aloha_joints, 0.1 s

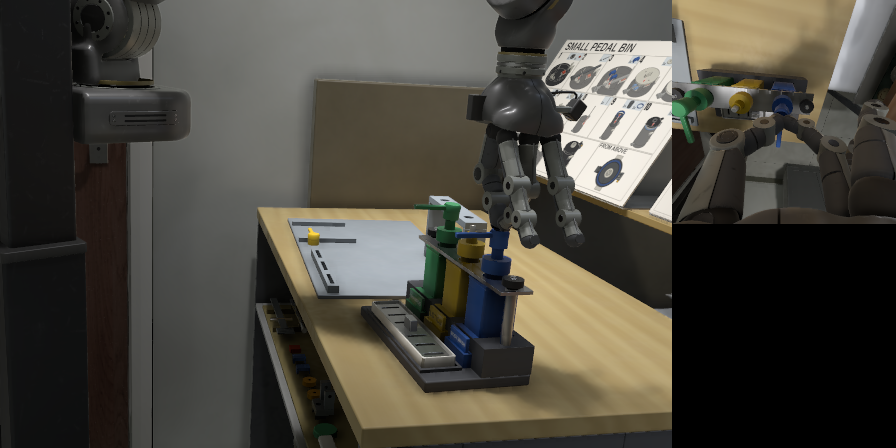R joints 54 48 -22 76 0 69 15, 312 -609 1036, 0 0 -100, -39 -92 0, 0, tips 0 -10 174, 30 109 170, 0 6 176, -30 109 169. Torso joints 866. Base. Camera -450 -1146 1234, 64 73 -24, 76 -65 6
[0.946, 0.842, -0.380, 1.332, 0.001, 1.207, 0.255, 0.00, 0.000, -0.010, 0.174, 0.030, 0.109, 0.170, 0.000, 0.006, 0.176, -0.030, 0.109, 0.169, 0.866, 0.000, 0.000, 0.000]

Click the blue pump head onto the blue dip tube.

[0.945, 0.848, -0.380, 1.335, 0.003, 1.196, 0.259, 0.00, 0.000, 0.015, 0.161, 0.030, 0.109, 0.169, 0.000, -0.032, 0.152, -0.030, 0.110, 0.169, 0.865, 0.000, 0.000, 0.000]
